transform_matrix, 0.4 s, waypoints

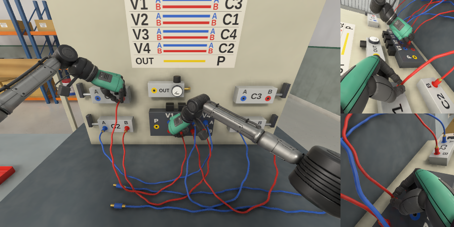R 660 -51 120, 56 -27 -78, -1 94 -34, 0, tips 16 38 124, 17 54 126, 6 45 63, -10 42 57, -21 41 51. L 665 204 286, 56 0 -83, 1 100 1, 0, tips 17 -36 124, 17 -52 126, 6 -44 63, -10 -42 56, -22 -42 51. Base. Head 0 22. Camera 125 0 501, 89 0 -46, 0 -100 0
right matrix: -0.826 -0.013 0.563 0.660 -0.199 0.942 -0.270 -0.051 -0.527 -0.336 -0.781 0.120; gripper: 0.000; thumb: 0.016 0.038 0.124; index: 0.017 0.054 0.126; middle: 0.006 0.045 0.063; ring: -0.010 0.042 0.057; little: -0.021 0.041 0.051
left matrix: -0.829 0.007 0.560 0.665 0.009 1.000 0.001 0.204 -0.560 0.006 -0.829 0.286; gripper: 0.000; thumb: 0.017 -0.036 0.124; index: 0.017 -0.052 0.126; middle: 0.006 -0.044 0.063; ring: -0.010 -0.042 0.056; little: -0.022 -0.042 0.051
base: 0.000 0.000 0.000
head: 0.002 0.383

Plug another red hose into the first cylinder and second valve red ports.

right matrix: -0.820 -0.004 0.572 0.666 -0.196 0.942 -0.274 -0.055 -0.538 -0.337 -0.773 0.123; thumb: 0.020 0.075 0.105; index: 0.024 0.016 0.103; little: -0.021 0.042 0.051
left matrix: -0.824 0.001 0.566 0.668 0.005 1.000 0.005 0.207 -0.566 0.006 -0.824 0.286; thumb: 0.019 -0.073 0.105; index: 0.025 -0.013 0.102; middle: 0.006 -0.045 0.063; ring: -0.011 -0.042 0.056
